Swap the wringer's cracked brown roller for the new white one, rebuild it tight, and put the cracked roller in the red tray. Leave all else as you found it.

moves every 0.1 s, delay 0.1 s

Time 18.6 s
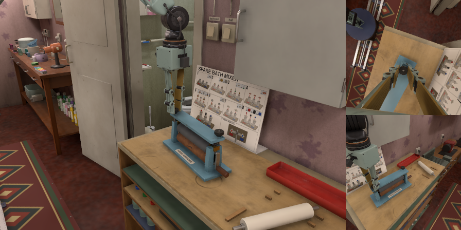C522 R502602519500600500556500583031e413445489

R500499500500463500500
R499499500500478500500
R499499500500493500500
hold
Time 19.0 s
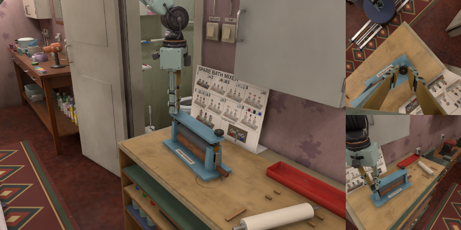C522 R502602519500600500525500597031e413445489

hold
R500499500500500500511
hold
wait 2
R499500500
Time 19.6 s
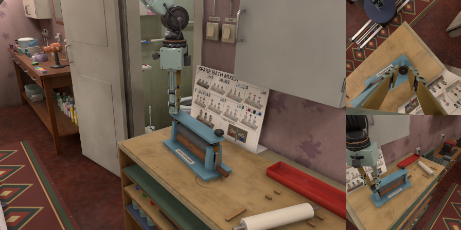C522 R502602519500600500524500597042e413445489

hold
R500500500500504500500
R500500500500519500500
R500501500500533500500
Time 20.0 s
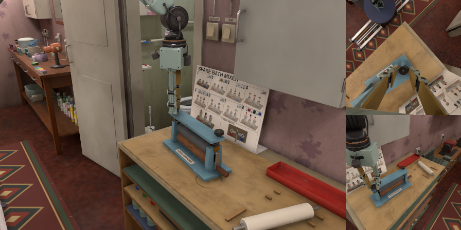C522 R502602519500600500526500596042e413445489

R500500500500540500500
R500500500500541500500
R500500500500541500500
R500500500500540500500
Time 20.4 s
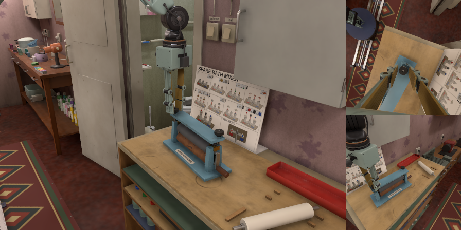C522 R502602519500600500578500563042e413445489

R500500500500540500500
R500500500500540500500
R500500500501541500500
R500500500501541500500
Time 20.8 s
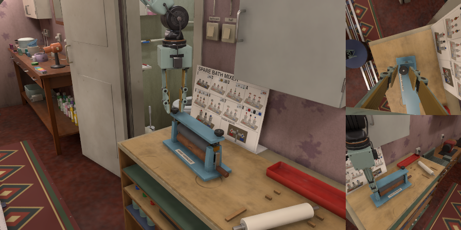C522 R502602519500600500600500508042e413445489

R500500499500540500500
R500500500500540500500
R500500500500540500500
R500499500500541500500
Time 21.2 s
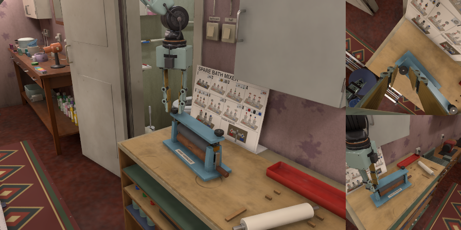C522 R502602519500600500586500449042e413445489

R500500500500541500500
R500500500500540500500
R500500500500540500500
R500500500500541500500
